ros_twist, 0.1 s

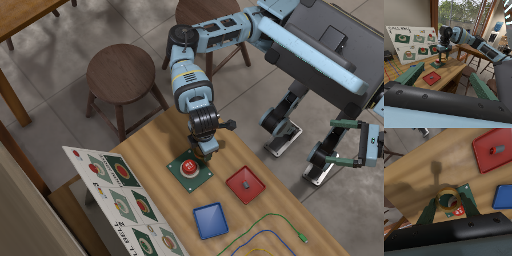R 585 -142 879, 0 0 -100, 40 92 -1, 57. L 395 165 1054, 45 -87 -20, -89 -44 -10, 110. Base. Camera 1127 283 2481, -32 -28 -90, -64 77 -1

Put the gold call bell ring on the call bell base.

right_twist: {linear: {x: 0.131, y: -0.010, z: 0.004}, angular: {x: -0.04, y: 0.03, z: 1.73}}
right_gripper: {position: 0.046}
left_twist: {linear: {x: 0.000, y: 0.000, z: 0.000}, angular: {x: 0.00, y: 0.00, z: 0.00}}
left_gripper: {position: 0.110}
cmd_vel: {linear: {x: 0.000, y: 0.000}, angular: {z: 0.00}}
